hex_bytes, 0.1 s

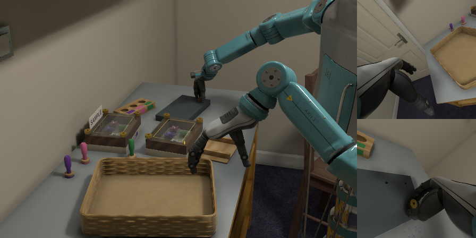R 92 722 1790, 0 100 0, -27 0 96, 36, tips 15 22 125, 24 72 126, 7 72 125. L 88 491 828, 0 100 0, 99 0 10, 96, tips 15 12 123, 21 -106 124, 4 -106 125. Base. Camera 1547, 0 42 91, 100 1 0

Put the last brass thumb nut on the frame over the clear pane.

8008008008008008009FF800800800800800800800800800800800800800800800000800800800800800800800800800800800800
